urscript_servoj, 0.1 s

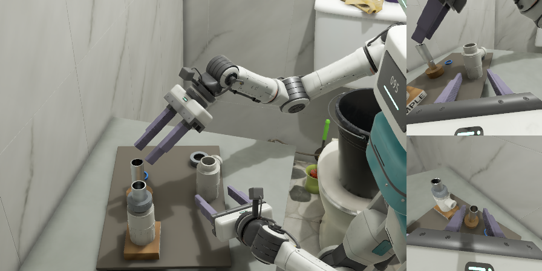R joints 54 5 -34 82 -152 73 9, 689 9 158, 68 40 -61, 51 -86 0, 52. L joints 37 46 -57 99 -71 25 -58, 523 34 43, 40 -86 -31, -91 -41 0, 77. Torso joints 346. Base. Camera 558 913 852, 0 -81 -58, -100 -1 2
servoj([0.9489, 0.0796, -0.5975, 1.4317, -2.6532, 1.2669, 0.1600]) # right
rq_move(152) # right
servoj([0.6412, 0.8034, -0.9949, 1.7364, -1.2402, 0.4441, -1.0198]) # left
rq_move(102) # left
set_torso([0.346])
set_base([0.000, 0.000, 0.0000])

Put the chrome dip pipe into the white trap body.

servoj([0.9580, 0.0856, -0.6287, 1.3939, -2.6409, 1.2237, 0.1698]) # right
servoj([0.6557, 0.7708, -1.0134, 1.7089, -1.2606, 0.4383, -1.0092]) # left
set_base([0.000, 0.000, -0.0001])
